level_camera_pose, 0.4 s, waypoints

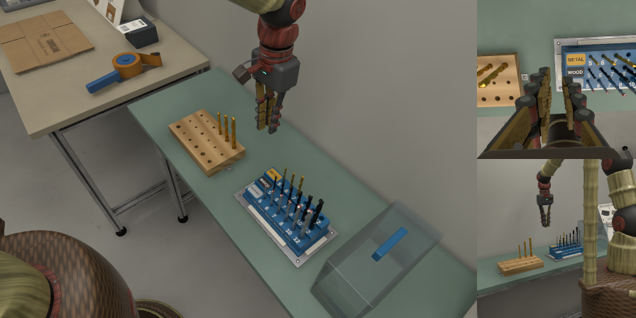R 69 497 519, 0 100 -1, 60 -1 -80, 14. Camera 1576, -1 77 64, 100 1 0
R517624380500600499560499420014

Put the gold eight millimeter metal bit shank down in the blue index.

R490628412499600500560500420014
